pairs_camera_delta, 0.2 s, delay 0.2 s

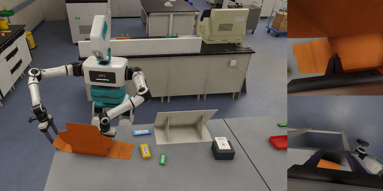R -649 309 1587, 24 83 51, -2 -52 86, 89. L -254 363 1528, 0 84 54, -99 -8 12, 3. Base. Camera 1164, 1 -83 -55

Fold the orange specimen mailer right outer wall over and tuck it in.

R: position x=+3 y=+4 z=+3 rotation rx=+0.9 ry=+4.0 rz=+1.8 | L: position x=+1 y=+9 z=+9 rotation rx=+0.5 ry=-0.1 rz=+0.3 grip=-3 | base forward=+0 left=+0 turn_left=+0.0
